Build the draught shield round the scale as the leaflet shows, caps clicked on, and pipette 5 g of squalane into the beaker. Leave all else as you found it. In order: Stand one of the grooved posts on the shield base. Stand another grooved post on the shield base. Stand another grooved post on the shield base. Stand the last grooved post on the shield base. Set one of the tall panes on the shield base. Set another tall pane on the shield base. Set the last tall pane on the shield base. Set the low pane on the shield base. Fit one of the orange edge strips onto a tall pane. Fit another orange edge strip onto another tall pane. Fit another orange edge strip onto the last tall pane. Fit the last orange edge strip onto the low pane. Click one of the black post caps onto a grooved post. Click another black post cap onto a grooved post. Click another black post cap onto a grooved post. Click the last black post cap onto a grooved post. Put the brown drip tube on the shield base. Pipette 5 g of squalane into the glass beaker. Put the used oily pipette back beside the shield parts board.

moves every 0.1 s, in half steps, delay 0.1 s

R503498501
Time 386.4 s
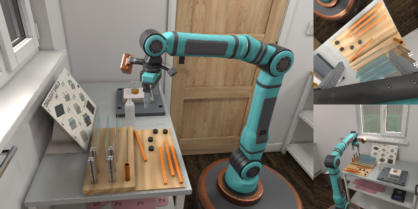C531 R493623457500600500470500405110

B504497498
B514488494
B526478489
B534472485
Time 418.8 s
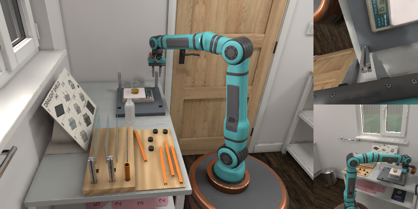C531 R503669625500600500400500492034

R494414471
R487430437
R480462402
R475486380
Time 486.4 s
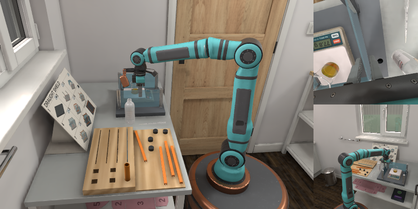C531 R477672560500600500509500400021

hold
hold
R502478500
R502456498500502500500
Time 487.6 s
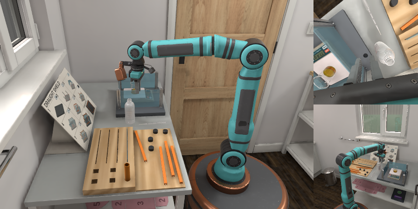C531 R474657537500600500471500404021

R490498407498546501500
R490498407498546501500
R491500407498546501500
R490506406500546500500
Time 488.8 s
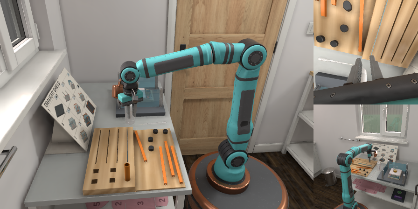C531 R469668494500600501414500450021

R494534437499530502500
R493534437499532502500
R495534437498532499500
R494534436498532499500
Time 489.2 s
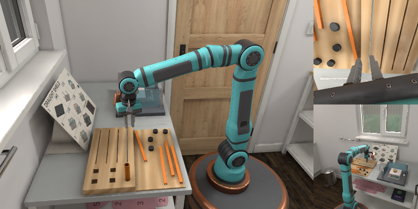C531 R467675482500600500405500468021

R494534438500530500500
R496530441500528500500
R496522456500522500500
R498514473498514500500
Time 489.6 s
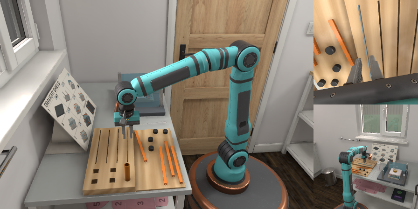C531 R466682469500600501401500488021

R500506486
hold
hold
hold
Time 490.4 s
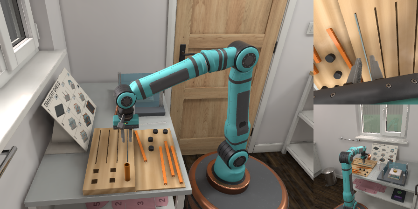C531 R465683467500600500400500491021

hold
hold
hold
R502514500
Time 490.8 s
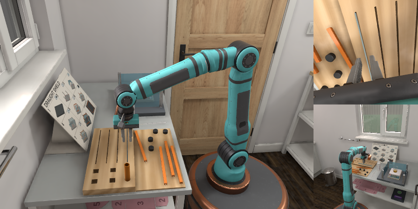C531 R466683468500600500400500491021

R502530500
R502538500
R502532500
R504518500500502502500
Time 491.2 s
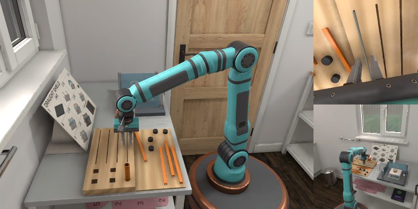C531 R465689468501600500400501491021

R502506500
hold
R502498500500500500480
hold
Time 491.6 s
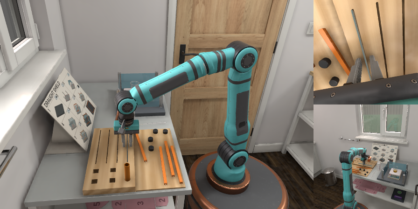C531 R465690468500600500400500492021

hold
hold
hold
hold
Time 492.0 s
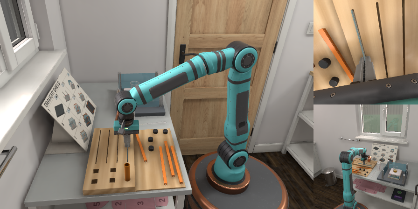C531 R465690468500600500400500492002

R502478502
R504454502
R505422510
R508400521
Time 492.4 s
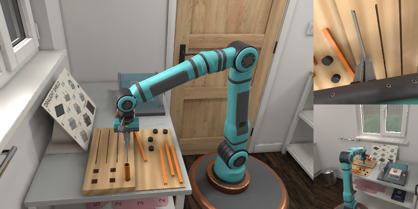C531 R466686468500600500400500492002

R515390539
R521390556
R524394568
R526400572
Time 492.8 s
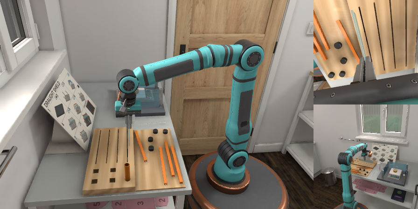C531 R469664477500600499400500492002

R526414576
R528434579
R528456579
R528472577
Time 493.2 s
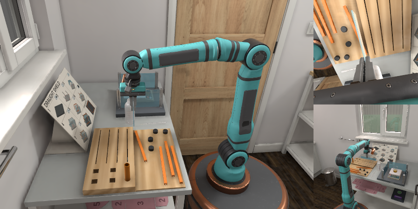C531 R473652489500600499400500492002

R526484574
R526488572
R526492570
R524490570
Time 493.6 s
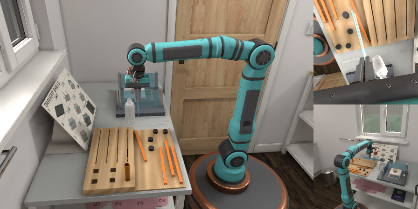C531 R478649505500600499400500492002

R526490570
R524490570
R526490570
R524490570
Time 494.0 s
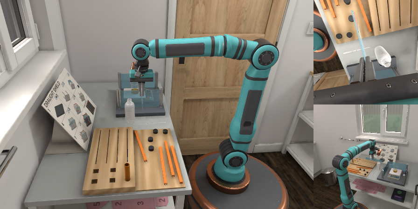C531 R482648516500600499400500492002

R526490570
R526490570
R526490570
R524490570
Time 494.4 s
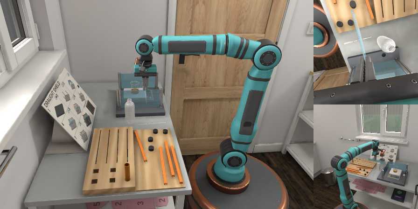C531 R486646529500600499400500492002

R524490570
R524490570
R524490570
R524492570
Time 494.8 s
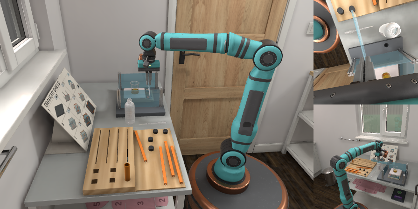C531 R490645542500600499400500492002

R527492568
R527490568
R527490568
R524490570
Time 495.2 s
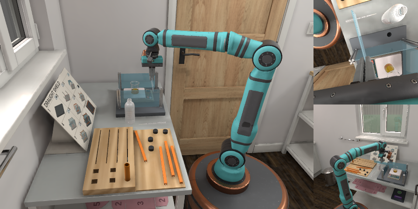C531 R495643557500600499400500492002

R524492570
R524490570
R525490568
R525490568
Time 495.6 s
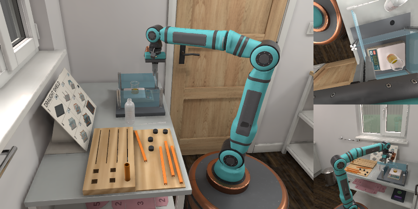C531 R499642570500600499400500492002

R527492568
R527492568
R525490568
R523490566
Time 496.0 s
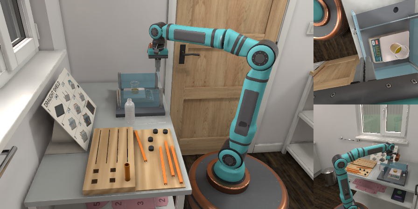C531 R503641581500600499400500492002

R518492552
R513494535
R509496517
hold
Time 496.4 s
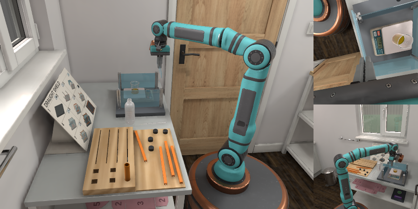C531 R506640590500600499400500492002

hold
hold
hold
hold
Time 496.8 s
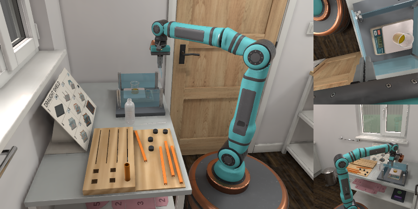C531 R506640591500600500400500492002

R500498496
hold
R500498496
hold
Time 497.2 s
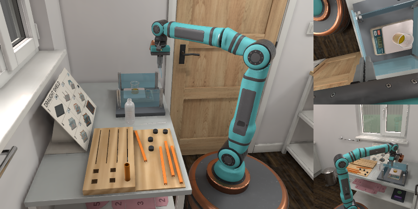C531 R506640591500600500400500492002

hold
R502516498
R502536498
R502556498
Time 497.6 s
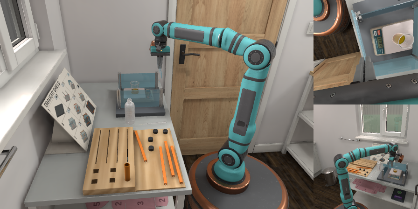C531 R506642590500600500400500492002

R500560498
R500550498
R502534498
R502516498
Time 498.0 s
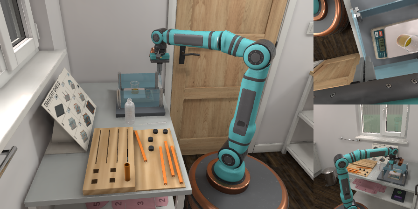C531 R506652590500600500400500492002

R502504498
hold
hold
hold
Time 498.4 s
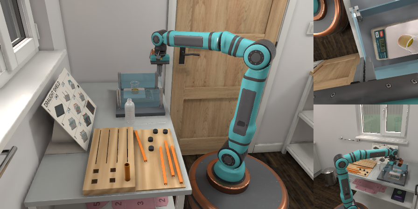C531 R506654590500600500400500492002

R502502498
R502506498
R502508498
R500508498
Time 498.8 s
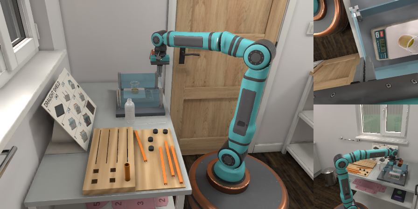C531 R506655590500600500400500492002

R500510498
R500510498
R502508500
R502508500
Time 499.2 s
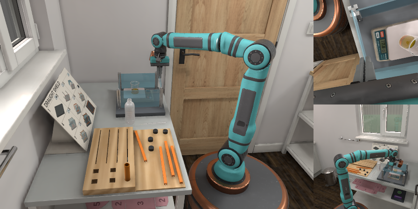C531 R506657590500600500400500492002

hold
hold
hold
R502516498
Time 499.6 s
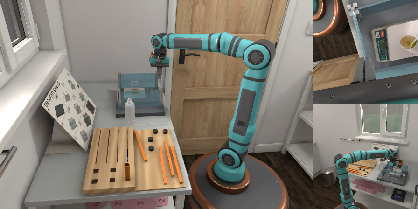C531 R506658590500600500400500492002

R502536498
R502556498
R500564498
R502570498
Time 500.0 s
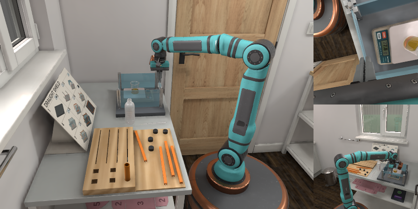C531 R506667590500600500400500492002

R502570498
R502570498
R502566498
R500552498
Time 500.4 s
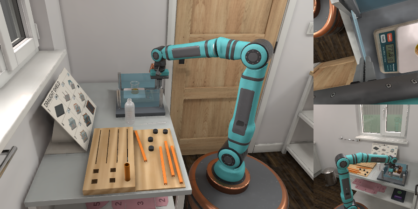C531 R506679590500600500400500492002

R502536498
R502522498
R502512498
R500504500
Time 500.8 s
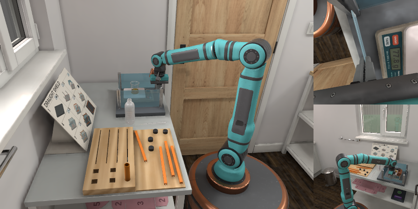C531 R506686590500600500400500491002

R500500500
hold
hold
R502498498500498500514
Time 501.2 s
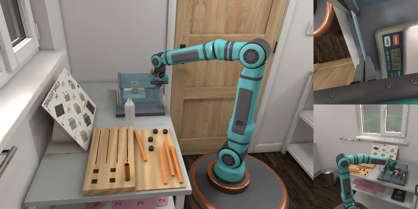C531 R506686590500600500400500492002

hold
hold
hold
hold
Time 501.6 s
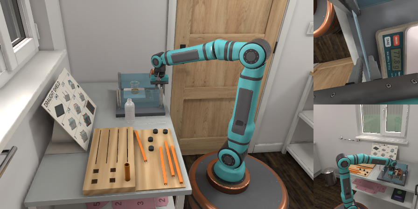C531 R506687590500600500400500491016

hold
R500482498
R501464494
R502436482
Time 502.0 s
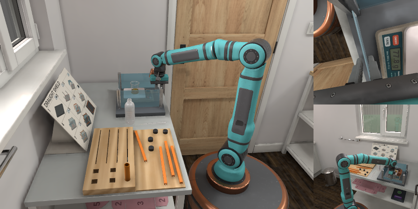C531 R506685590500600500400500491016

R501418464
R501406444
R500404430
R501404422500502500500
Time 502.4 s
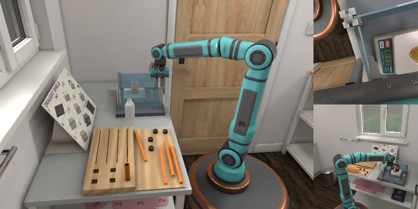C531 R506668581500600500400500491016

R502410416
R503436402
R501464390
R502492386
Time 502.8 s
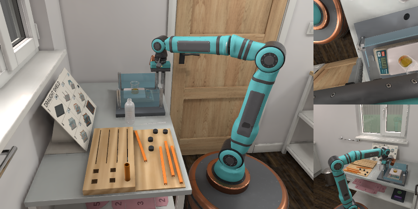C531 R506656567500600501400500492016

R501506390
R502514402
R501516414
R502518424
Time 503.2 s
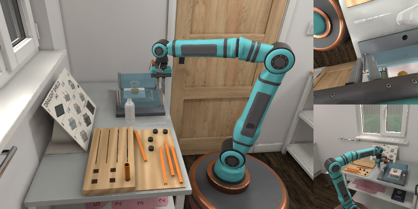C531 R506657547500600501400500492016

R502518428
R502518430
R500516430
R500518430498502500500
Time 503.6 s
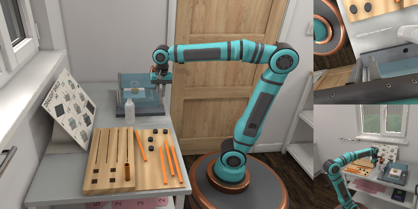C531 R506660534500600501400500492016

R502518430
R502516430
R503516430
R503516430
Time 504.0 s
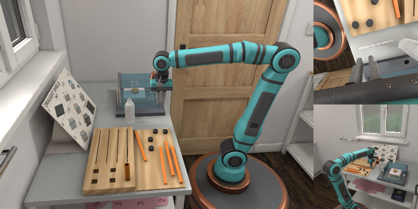C531 R506664521500600500400500493016

R501516430500500502503
R501516430
R501518430
R503518430
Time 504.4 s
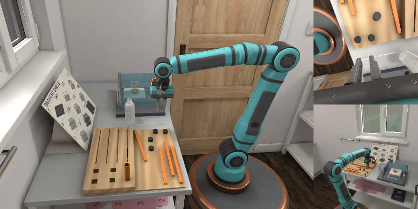C531 R506668506500600501400500493019

R501516430498502500500
R501516430
R501516430
R503516430
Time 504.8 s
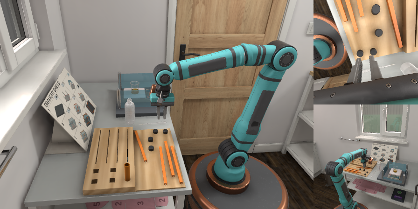C531 R506671494500600500400500493019

R503516430
R503516430
R503518430
R503516430
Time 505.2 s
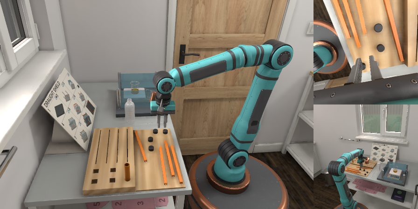C531 R506674482500600500400500493019

R503516430
R501516430
R501518430
R503516432
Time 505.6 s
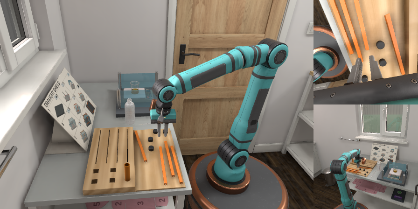C531 R506678469500600500400500493019

R503516432
R503516430
R501516430500502500500
R503516432
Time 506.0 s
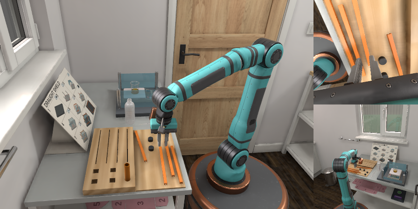C531 R506681456500600500400500493019

R502516436
R503510450
R502506466
R501502484498500500500
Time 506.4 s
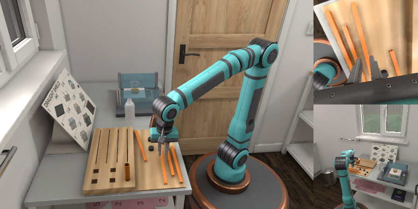C531 R506684445500600501400500494019

R502500494
hold
hold
hold
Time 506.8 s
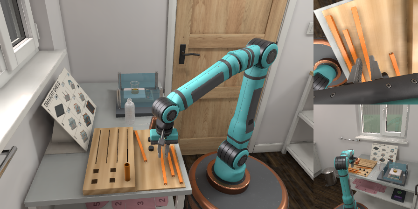C531 R506685444500600500400500494019

hold
R504496504
hold
hold
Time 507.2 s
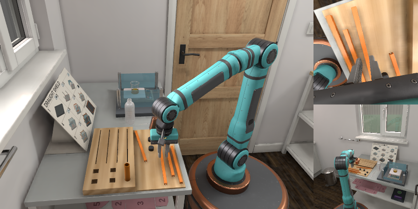C531 R506685444500600500400500494019

hold
R502510496
R502522492
R502540492
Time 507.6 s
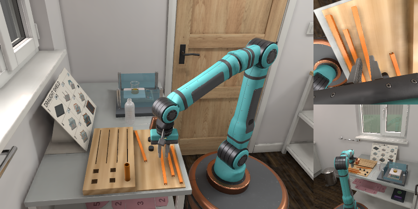C531 R506687443500600500400500494019

R502548494
R502546496
R502534498
R502516500
